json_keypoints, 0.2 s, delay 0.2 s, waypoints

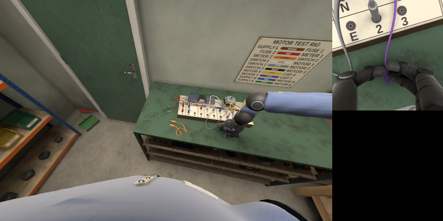R 585 -347 17, 17 -6 -98, -33 -95 0, 3, tips 0 -15 158, 15 6 160, -15 14 160. Base. Camera 130 7 754, 60 12 -79, 19 -98 -1
{"arm": {"points": [563.8, -340.1, 135.3, 588.5, -336.6, 17.4, 581.0, -358.3, 17.4], "thumb": [0.0, -15.3, 158.2], "index": [15.2, 6.4, 159.9], "middle": [-15.2, 13.8, 160.1]}, "base": [0.0, 0.0, 0.000]}

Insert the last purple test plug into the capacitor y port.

{"arm": {"points": [563.8, -340.1, 177.3, 588.0, -338.0, 59.4, 581.5, -356.9, 59.4], "thumb": [0.0, -12.4, 157.2], "index": [15.2, 3.4, 158.9], "middle": [-15.2, 10.8, 159.0]}}
